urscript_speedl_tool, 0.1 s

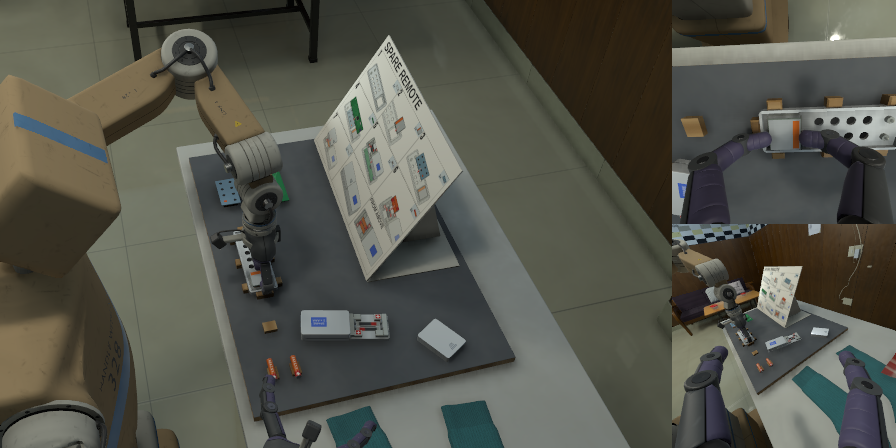R 29 945 557, 24 31 92, 93 21 -31, 126, tips 0 -74 146, 0 74 147. L -76 1177 964, 1 100 -1, -28 1 96, 28, tips 0 24 130, 0 -21 131. Base. Camera 2006, 4 73 69, 100 -5 0

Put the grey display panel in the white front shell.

speedl(in_tool([0.000, 0.000, 0.000, 0.00, 0.00, 0.00]), a=5) # right
rq_move(0) # right
set_thumb([0.000, 0.000, 0.000]) # right
set_index([0.000, 0.000, 0.000]) # right
speedl(in_tool([0.000, 0.000, 0.000, 0.00, 0.00, 0.00]), a=5) # left
rq_move(199) # left
set_thumb([0.000, 0.015, 0.000]) # left
set_index([0.000, -0.025, 0.005]) # left
set_base([0.000, 0.000, 0.00])
